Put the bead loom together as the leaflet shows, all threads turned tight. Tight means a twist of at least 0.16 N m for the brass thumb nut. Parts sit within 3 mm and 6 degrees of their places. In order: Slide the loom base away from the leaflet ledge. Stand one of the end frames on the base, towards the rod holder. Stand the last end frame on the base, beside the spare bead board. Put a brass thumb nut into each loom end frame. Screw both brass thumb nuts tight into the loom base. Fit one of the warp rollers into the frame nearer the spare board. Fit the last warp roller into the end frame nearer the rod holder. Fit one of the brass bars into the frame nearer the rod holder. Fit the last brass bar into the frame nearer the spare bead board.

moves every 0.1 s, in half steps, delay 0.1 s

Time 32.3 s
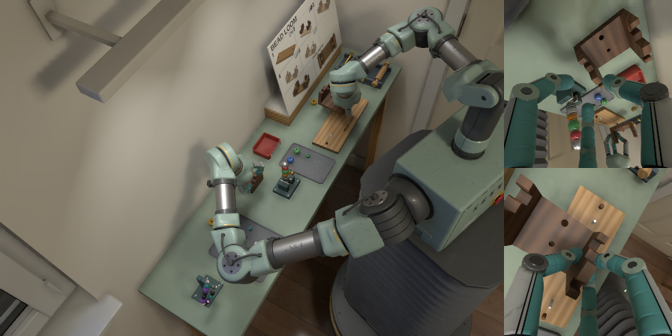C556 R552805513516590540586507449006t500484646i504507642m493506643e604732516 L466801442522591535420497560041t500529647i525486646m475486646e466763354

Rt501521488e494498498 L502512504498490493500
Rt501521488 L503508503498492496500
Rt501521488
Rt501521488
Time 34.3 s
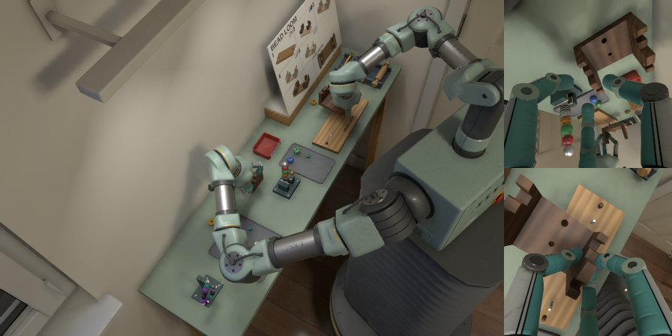C556 R553806513516591539586506449006t500484646i504507642m493506643e606731516 L467805443524591535417500556041t500529647i525486646m475486646e468765355

R565500535495488496500t501521488 L522568524e518548528
R569502536495488496500t501521488 L522566527
R565504532495488496500t501521488 L519556521
R552504526t501521488 L512532513
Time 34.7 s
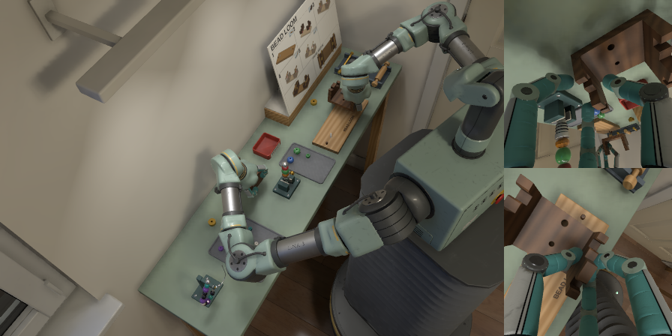C556 R564807519516591537589503455006t500484646i504507642m493506643e617730520 L470816448524591535417500556041t500529647i525486646m475486646e470772358

R537504518498494499500t501521488 L506516505
R523506510t501521488
R515506505498498499500t501521488
R509508502t501521488
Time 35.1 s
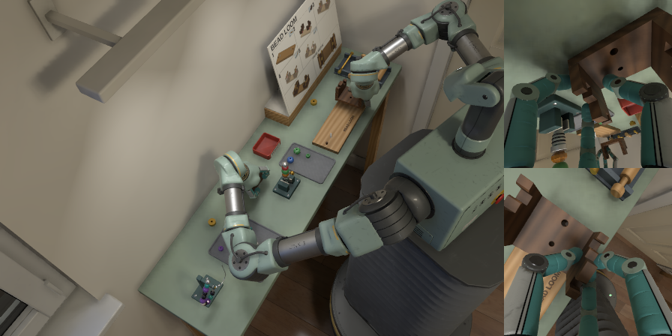C556 R568808522515592537590502457006t500484646i504507642m493506643e623731521 L470819448524591535417500556041t500529647i525486646m475486646e471774359

R504510501t501521488
R503516500t501521488
R501522498t501521488
R503526497t501521488
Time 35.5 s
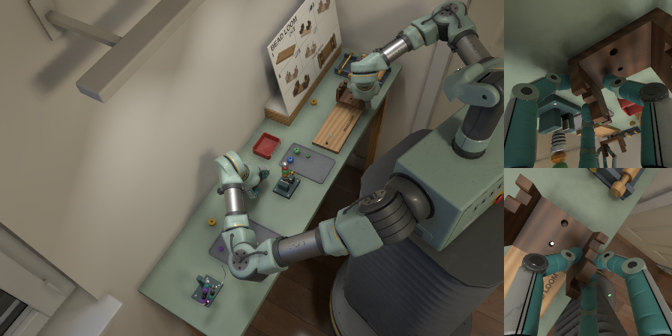C556 R569811522516592536590501457006t500484646i504507642m493506643e623732521 L470819448524591535417500556041t500529647i525486646m475486646e471774359

R503528497t501521488 Lt500498500i499501500m501501500
R501522498t501521488 Lt500490500i492505500m508505500
Rt501521488 Lt500488500i490506500m510506500
Rt501521488 Lt500488500i490506500m510506500
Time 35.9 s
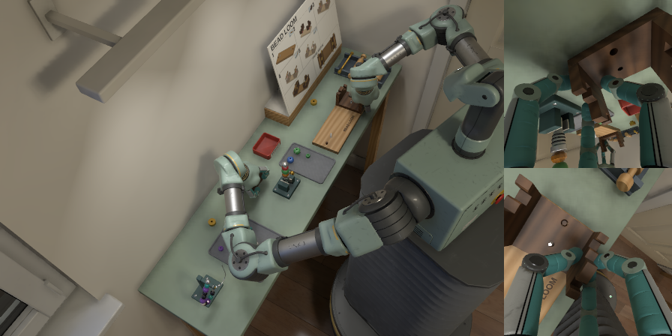C556 R569815522516592536590501457006t500484646i504507642m493506643e622735520 L470818448524591535417500556028t500521647i519489647m481489647e471774359

R503502500t501520488 Lt500498499i498501499m502501499
Rt501520488 Lt500492496i491505495m509505495
Rt501520488 Lt500485492i483510489m517510489
Lt500479489i476514484m524514484
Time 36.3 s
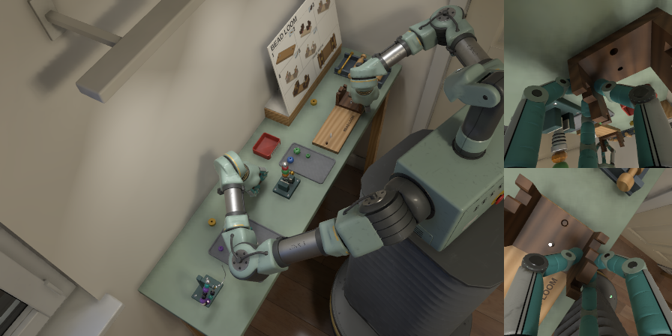C556 R569815522516592537590502457006t500485645i504507642m494507643e622735520 L470819448524591535417500556012t500516645i510492643m490492643e471774359

Rt501520489 Li482513487m518513487
Rt501520489 Lt500480489i488513491m512513491
Rt501520489 Li489513491m511513491
Li489514491m510514491
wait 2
Rt500513493i491491493m511492492 Lt500479488i490515491m510515491
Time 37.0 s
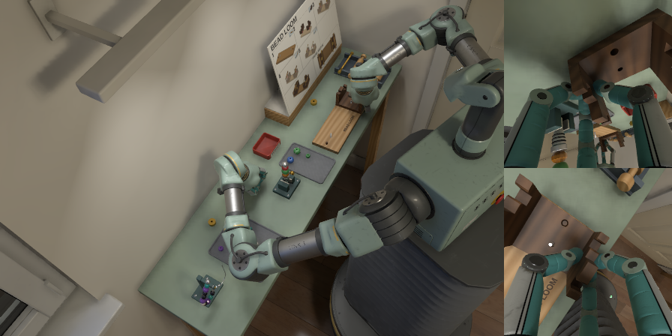C556 R569815522516592537590502457007t500484646i504508642m493507643e622735520 L470818448524591535417500556006t500515645i506493642m494493642e471774359

Rt500503499i498498499m503498499
Rt500499500i501500500m499500500
Rt500498500i502501500m498501500 Lt500480488i491515491m509516491
Rt500497500i503501500m497501500
Rt500495500i506503501m494503501
Rt500493500i512504503m491504502 Lt500479488i492515492m507516492
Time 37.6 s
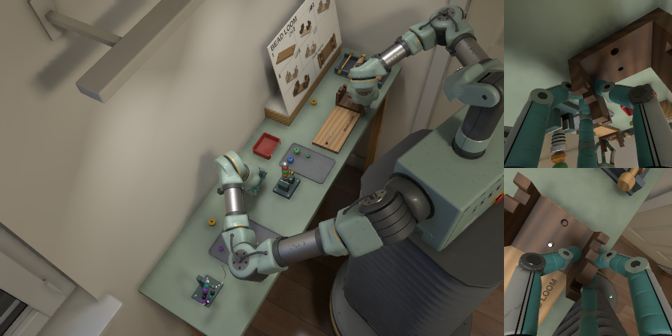C556 R569816522516592536590502457014t500480646i508509643m490508643e622736520 L470819448524591535417500556006t500516646i506494642m494494642e471774359

Rt500496500i512503503m491503502
Rm493502502
Rt500500501i505501502m495501502 Lt500478487i493515492m506516492
R501496498i503500501m497501501 L501492498
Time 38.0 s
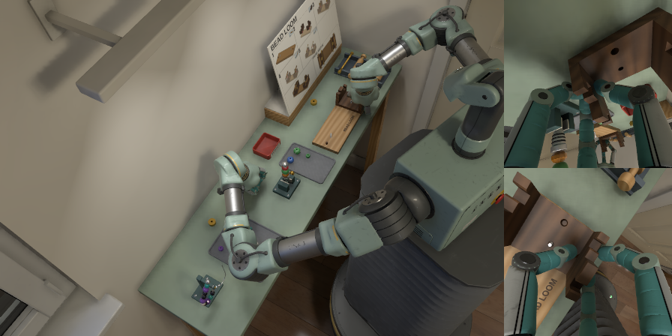C556 R569815522516592536590502457030t500476646i519512646m481512646e622736520 L470818448524591535417500556006t500516646i506494643m494494643e471774359

R501488496i502500501 L501474498i494516492
R499478492 L503448500
R496464486 L506414502i495516493m505516493
R494456482 L513384506
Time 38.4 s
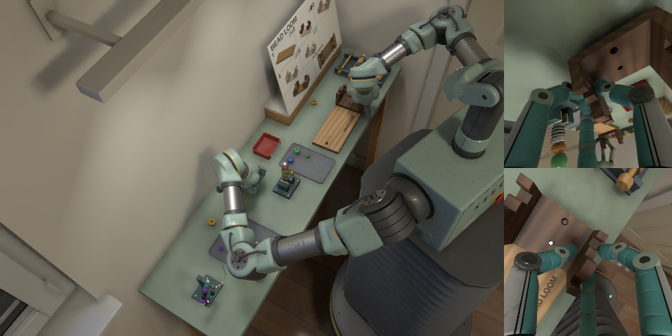C556 R568813521516592537590502457032t500476647i521512646m479512646e622734520 L470812449524591535417500556006t500516646i506494643m494494643e470771359

R494448479 L524362515500498503500
R494444476499498504500 L541354529i497516493m504516493
R493438478498498512500 L562360545500498503500
R491432479497496521500 L581374562502498501500
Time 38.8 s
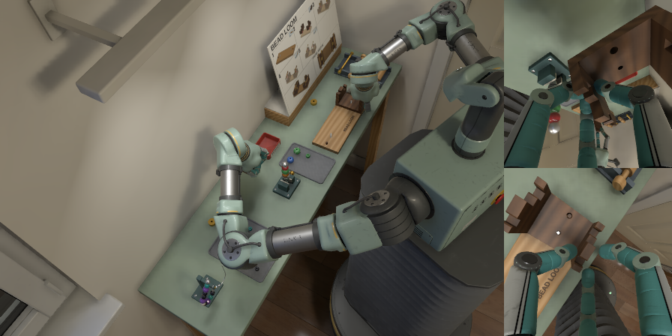C556 R567804517513592536591503458032t500476647i521512646m479512646e621728520 L476789453522591535417499555006t500516646i506494642m494494643e465761366

R490422481494494532500 L599394574e500464613
R487414481493494539500 L613416583503500503500e513476624
R484410481492492540500 L622440591t500476486i498516494m503516494e526484636
R483412483493494539500 L627462595502498504500e538490637
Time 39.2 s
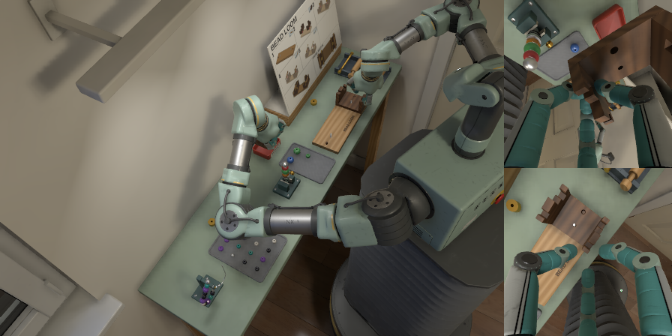C556 R564791514494594533590520461032t500476647i521512646m479512646e631724521 L493774466521591537416497555006t500516646i506494642m494494643e466755385

R485420484494494535500 L630484598
R486434485494496529500 L630504598503498503500
R490450487495496522500 L627524595e563506614
R493466489497498516500 L622546591503498503500e563504601
